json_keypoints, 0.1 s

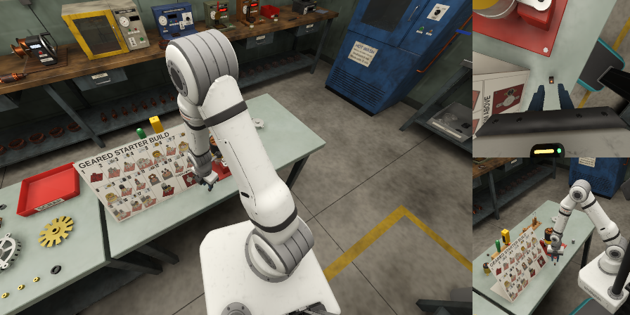R 401 159 61, 1 0 -100, -78 -63 -1, 27. Base. Head -15 53. Camera -5 131 782, 58 -15 -80, -26 -97 0
{"arm": {"points": [399.8, 158.4, 180.7, 418.6, 173.3, 60.8, 382.4, 143.8, 60.6]}, "base": [0.0, 0.0, 0.000], "head": [-0.261, 0.926]}

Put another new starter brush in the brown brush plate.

{"arm": {"points": [399.8, 157.5, 161.5, 418.5, 172.4, 41.6, 382.3, 142.9, 41.4]}, "base": [0.1, 0.0, 0.000], "head": [-0.259, 0.925]}
